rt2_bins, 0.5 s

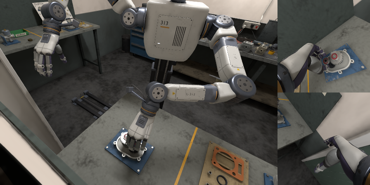R 389 -489 271, 0 0 -100, 100 0 0, 96, tips 15 -12 123, 21 106 124, 4 106 125, -13 107 122, -28 104 102. L 565 -85 100, 0 0 -100, -94 33 0, 33, tips 15 -24 124, 22 -71 126, 4 -71 125, -12 -67 122, -28 -69 109. Base. Camera 843 -54 607, -74 -9 -66, -18 98 7

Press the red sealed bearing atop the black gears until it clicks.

0 128 128 128 128 128 128 0 128 128 128 128 128 128 128 128 128 128 128 128 128 128 128 80 149 174 128 128 128 69 128 137 128 128 119 127 128 119 128 128 117 128 128 117 127 128 128 128
